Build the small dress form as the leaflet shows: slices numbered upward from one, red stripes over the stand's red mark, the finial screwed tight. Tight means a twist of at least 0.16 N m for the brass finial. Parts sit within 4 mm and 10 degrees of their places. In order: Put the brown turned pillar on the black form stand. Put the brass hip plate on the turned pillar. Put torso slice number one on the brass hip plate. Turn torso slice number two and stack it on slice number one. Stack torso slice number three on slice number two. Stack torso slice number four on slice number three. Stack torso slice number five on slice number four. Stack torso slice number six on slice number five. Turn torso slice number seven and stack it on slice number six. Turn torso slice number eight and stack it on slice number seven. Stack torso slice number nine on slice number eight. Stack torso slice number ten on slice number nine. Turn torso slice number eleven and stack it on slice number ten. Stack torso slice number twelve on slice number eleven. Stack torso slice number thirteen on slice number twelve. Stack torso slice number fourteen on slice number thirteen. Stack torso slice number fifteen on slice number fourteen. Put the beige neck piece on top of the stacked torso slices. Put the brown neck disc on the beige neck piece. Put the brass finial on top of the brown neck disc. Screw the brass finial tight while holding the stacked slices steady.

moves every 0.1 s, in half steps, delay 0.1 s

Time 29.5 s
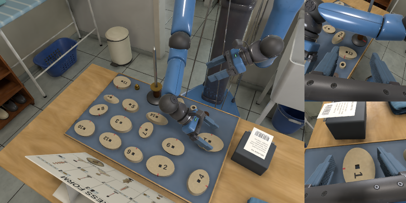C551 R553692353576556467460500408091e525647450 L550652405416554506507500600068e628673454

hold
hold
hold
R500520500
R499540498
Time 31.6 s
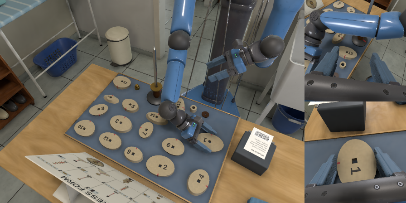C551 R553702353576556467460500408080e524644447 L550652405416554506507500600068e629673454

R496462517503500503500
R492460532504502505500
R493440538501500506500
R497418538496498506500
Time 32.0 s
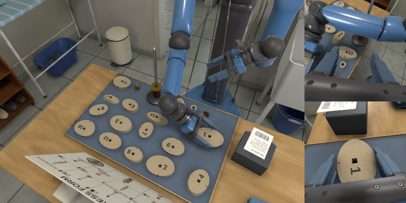C551 R552694357574558467459500409080e525651454 L550652405416554506507500600068e629673454

R504404535492496508500
R513400534490494507500
R520400535489494505500
R525402542488496503500
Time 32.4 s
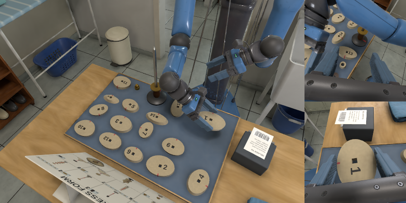C551 R552674365571561465461493408080e527657461 L550652405416554506507500600068e629673454

R530408548490496502500
R537416556492496501500
R549432562495500498500
R557452565499504494500
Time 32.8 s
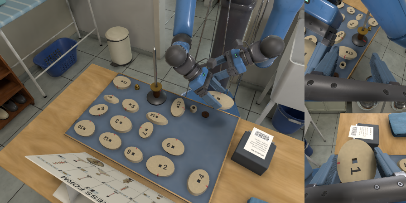C551 R558654375570560462463485408080e529660465 L550652405416554506507500600066e629673454

R570480570510510489500
R500500500500500500504 L500500500500500500500
R491498489495500504500 L494498496
L493500494504504498500
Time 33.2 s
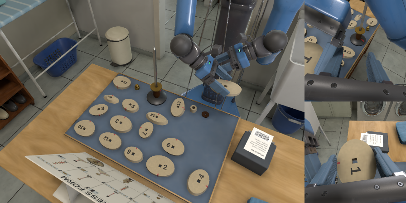C551 R563649381574557463465485407079e530661467 L553650409415553503506504600062e631674458

hold
R507500506500502500500
hold
R503500497
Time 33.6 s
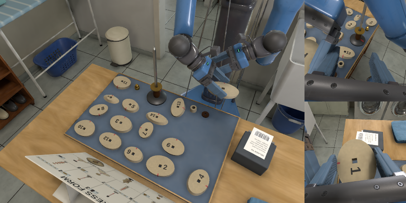C551 R561650380572557462465483408079e530661468 L553650409416553505508504600065e630674457

R495504485
R487508471
R478510459
R478506459
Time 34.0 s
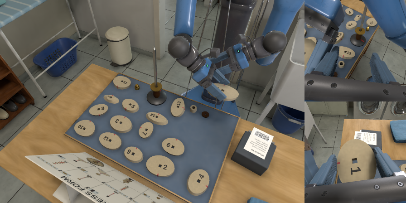C551 R560650377572557461464483408080e530660466 L552650409416553505508503600068e630674456

R484504468
R489502481
hold
hold
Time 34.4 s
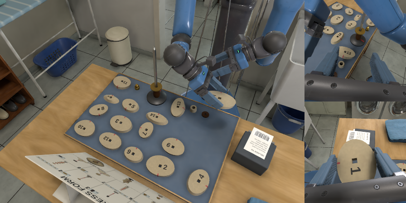C551 R556652370572557461464483408080e528657461 L552650409416554505508503600068e630674456

hold
hold
R508482494
R514462487501500497500
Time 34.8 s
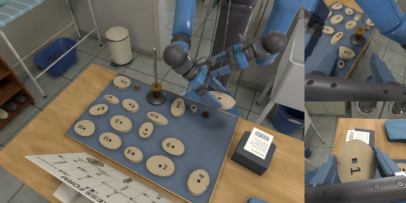C551 R556651370572557461464483408080e528657461 L552650409416554505508503600068e630674456

R519438479503502497500
R524420474505504496500
R525410472506504498500
R524408470506504498500
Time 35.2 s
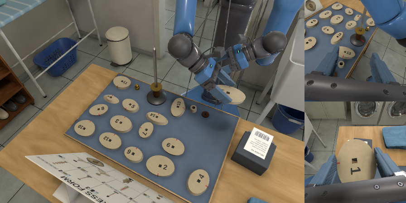C551 R561637365573556461461486409080e528651454 L552650409416554505508503600068e630674456

R526408474505504496500
R529410476503504497500
R535412480504504498500
R537418484
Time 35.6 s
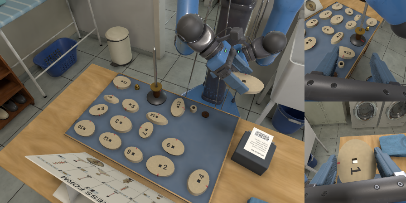C551 R567617359573556461459491409080e530639442 L552650409416554505508503600068e630674456

R533438490
R524460494
R512480497
hold
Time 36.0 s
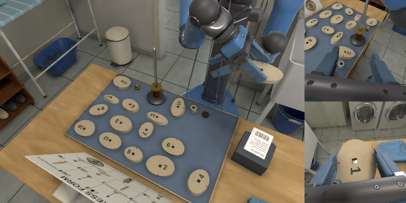C551 R573605357572557461458491410080e533630435 L552650409416553505508503600068e630674456

hold
hold
hold
B498495500
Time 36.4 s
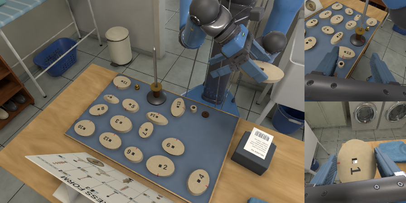C551 R573605357573557461458491410080e534629435 L552650409416554505508503600068e630674456

B496487500
B493477500
B490469500
B487461500
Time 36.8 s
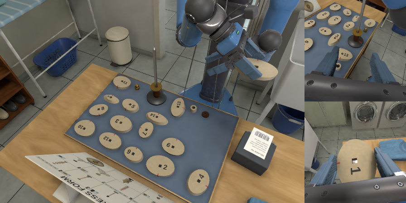C551 R569605361572557461458491410080e530629439 L548650413416553506508502600068e626674460

B485456500
B484452501
B483450501
B483449501
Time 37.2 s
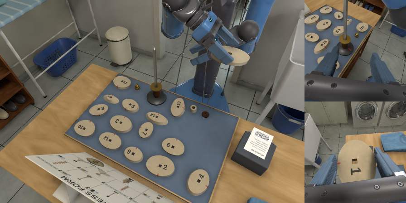C551 R554605378573557461458491410080e516629454 L533650429416553505508503600068e613674475

B483450500
B484453500
B486457500
B488463500
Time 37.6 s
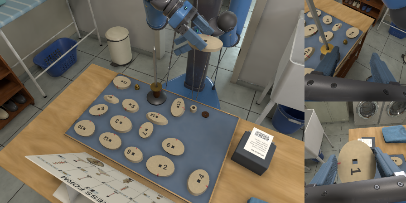C551 R538605395573556461458491410080e501629470 L518650446416554505508503600068e597674492

B490471500
B493480501
B496489501
hold
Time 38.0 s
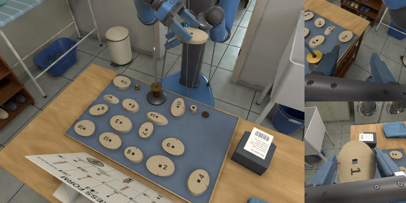C551 R530605404573556461458491410080e492629481 L509650455416554505508503600068e588674502

hold
L503500497
hold
hold
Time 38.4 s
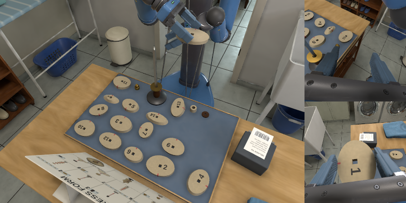C551 R531605403573557461458491409080e491629481 L510650455416553505508503600068e587674503

hold
hold
hold
hold
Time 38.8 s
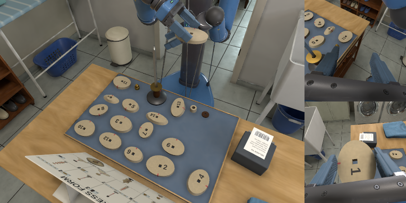C551 R531605404573557461458491410080e491629481 L510650455416554505508503600068e587674503

R483506505
R461514510502502499500
R436522519505504496500
R420528526505504496500
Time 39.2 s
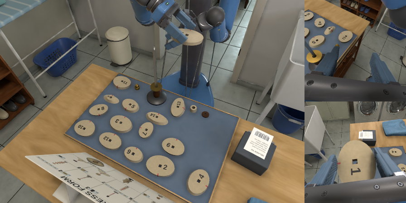C551 R525607405573557461457492410080e489631482 L510650455416553505508503600068e587674503

R413534531506504498500
R415536534506504498500
R420540537505504496500
R430542534505504496500
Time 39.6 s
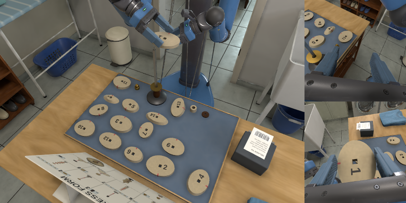C551 R506615412573556460454497411080e479637489 L510650455416554505508503600068e587674503

R452540525
R476534515502500499500
R492520506
hold
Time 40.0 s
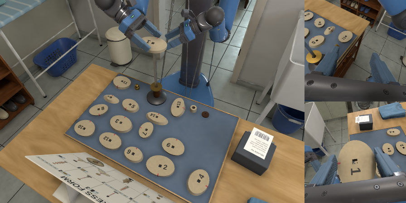C551 R497623417573555460453499412080e473644495 L510650455416554505508503600068e587674503

hold
hold
R503498503499500503500
R509498505497498503500
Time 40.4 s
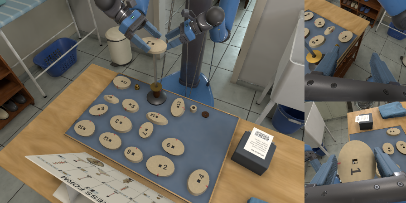C551 R497623417573556460453499412080e473644496 L510650455416554505508503600068e587674503

R508506503
R505516502
R501526502
R500532500
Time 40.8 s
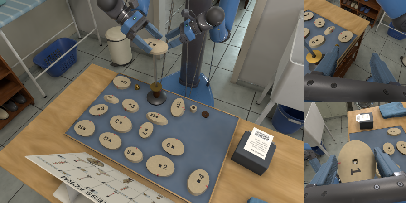C551 R499625417573556460454498411080e474645497 L510650455416554505508503600068e587674503

R500542500
R500556500
R500576500
R500594500
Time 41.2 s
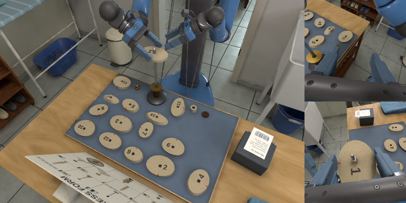C551 R498636417573556461454498411080e476650501 L510650455416554505508503600068e587674503

R500602500
R500604500
R500604500
R500602500
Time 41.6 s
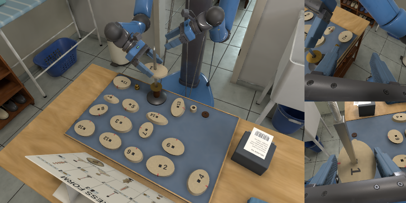C551 R498659417573556461454498411080e478657509 L510650455416554505508503600068e587674503

R500590500
R500574500
R500550500
R500530500498500501514
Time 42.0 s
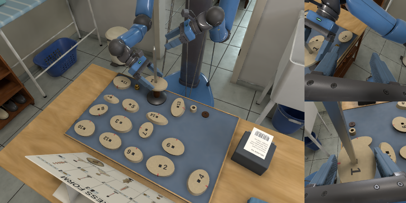C551 R498677417573556461454498411080e480660514 L510650455416554505508503600068e587674503

R500514500
hold
hold
hold
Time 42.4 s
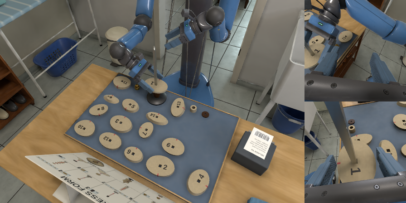C551 R498680417573556460454497411093e480661515 L510650455416554505508503600068e587674503

hold
hold
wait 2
R486488508
R468474516
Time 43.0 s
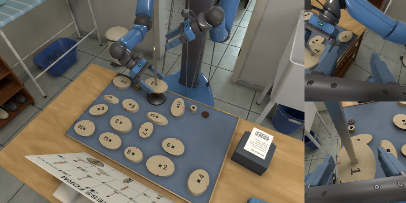C551 R498680417573556460454497411094e481661515 L510650455416554505508503600068e587674503

R449464522
R436460523500502500500
R417466518502508499500
R403476513502512499500
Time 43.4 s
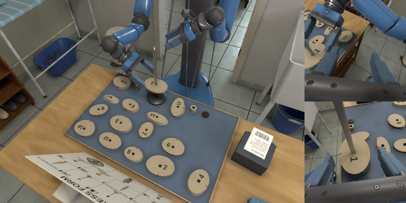C551 R488673421572556459453497412094e476661516 L510650455416553505508503600068e587674503

R398482511500514500500
R397484514500514500500
R397486518502514499500
R397486518502516499500
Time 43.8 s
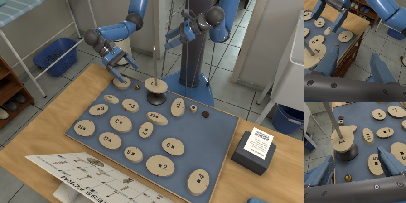C551 R466669424568556453444498417094e468658517 L510650455416553505508503600068e587674503

R398488522499516498500
R398486526499516498500
R400488532502516499500
R402488536500516500500
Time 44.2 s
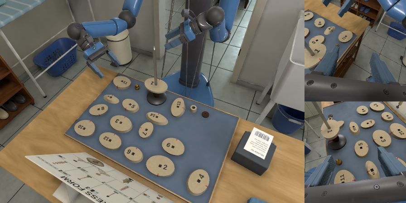C551 R443666429563555445435499424094e458655519 L510650455416553505508503600068e587674503

R404490539500518500500
R405488543500518500500
R409488546500516500500
R416488547499514498500
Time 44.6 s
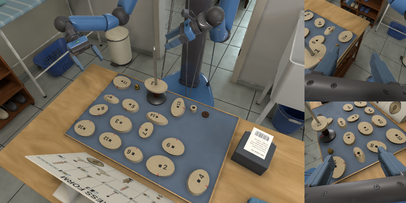C551 R422663438555555437425499433094e449652523 L510650455416553505508503600068e587674503

R434490539499512498500
R457494527500508500500
R480498513
hold
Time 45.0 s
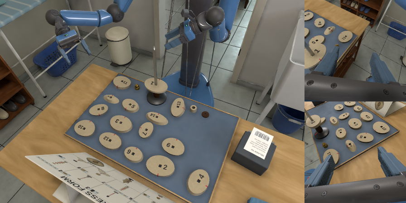C551 R407661446550554432420500440094e443650527 L510650455416554505508503600068e587674503

hold
hold
hold
B503503500
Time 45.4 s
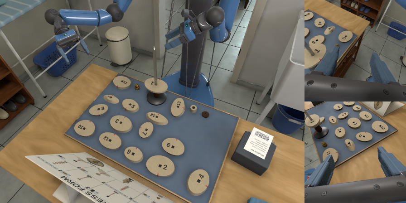C551 R406661447550554432420500440094e443650527 L510650455416554505508503600068e587674503

B507507500
B512513500
B517518500
B522523500
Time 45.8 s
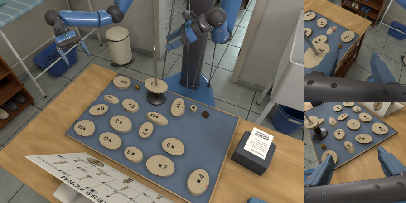C551 R408661442550554432420500440094e444650523 L511650451416554505508503600068e588674499

B526527500
B529531500
B532534499
B534536499
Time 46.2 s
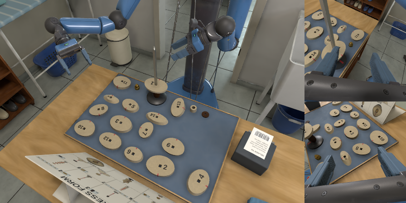C551 R413661425550554432420500440094e449650508 L517650434416554505508503600068e593674484

B535538500
B536539500
B537538500
B536538500
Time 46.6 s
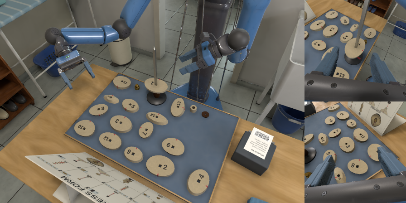C551 R420661403550554432420500440094e456650487 L524650412416553505508503600068e600674462

B534537500
B532534500
B530531500
R499498503 B526528500
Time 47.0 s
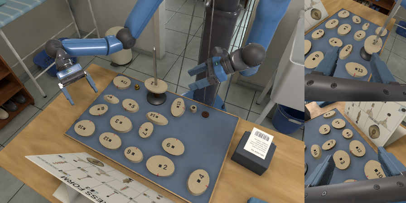C551 R427661383550554432420500440094e463650466 L530650391416553505508503600068e607674441

B522523500
B518518500
B513514500
B508509500
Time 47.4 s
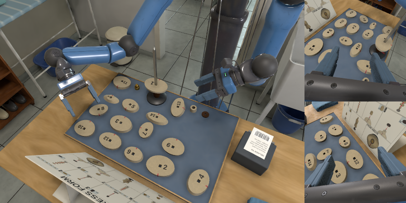C551 R431661370550554432420500440094e467650452 L534650378416553505508503600068e611674427

hold
hold
hold
L490512487488508497523
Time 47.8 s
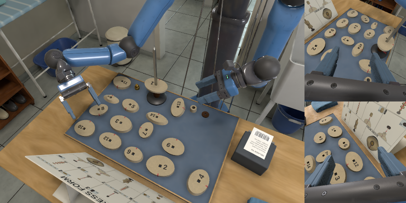C551 R431661368550554432420500440094e468650449 L535650377416553505508503600068e612674424

L482528464473518492500
L472544445458528488500
L462554432445538484500
L457556431440546482500
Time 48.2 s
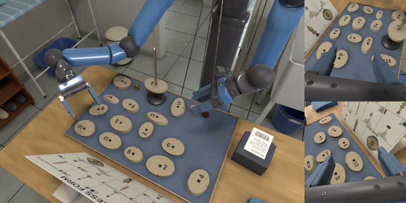C551 R431661368550554432420500440094e468650449 L530657368420560505525526593085e609673419

L458556433440550482500
L460554437442554481500
L461552440443558479500
L461550445445560478500
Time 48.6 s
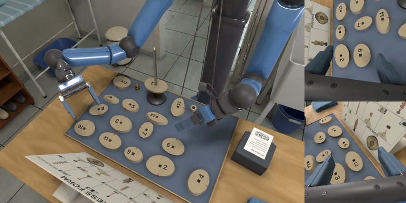C551 R431661368550554432420500440094e468650449 L521669354432573505562554557091e600670408

L463548449447564479500
L463544455451566478500
L465540459454570479500
L468536461456572480500
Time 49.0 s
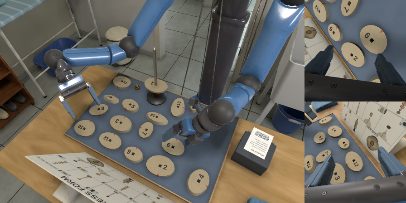C551 R431661368550554432420500440094e468650449 L512680343447585505585553498091e590664398

L471532467460574478500
L472528471464576476500
L474524474466578477500
L478520479471578478500
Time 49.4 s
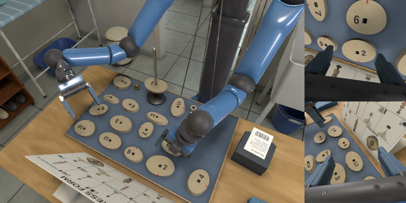C551 R431661368550554432420500440094e468650449 L506687336465594505573530438091e579657390

L479518483475580478500
L480514485478582479500
L484512487482582477500
L487512490486580478500
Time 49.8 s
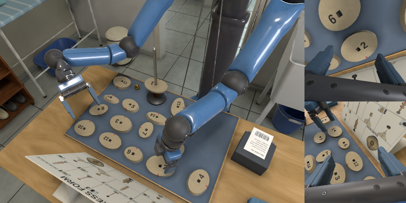C551 R431661368550554432420500440094e468650449 L501691332484599503525507403091e569648385

L489512494489574479500
L494514496491556484500
L497514499496536491500
L500510500498516496500
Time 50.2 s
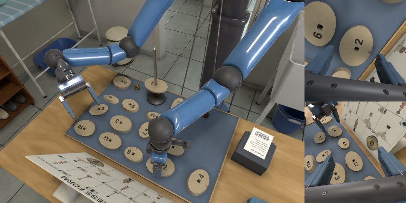C551 R431661368550554432420500440094e468650449 L499695330499600500477500403091e561639382

hold
L500500500500500500500
hold
hold
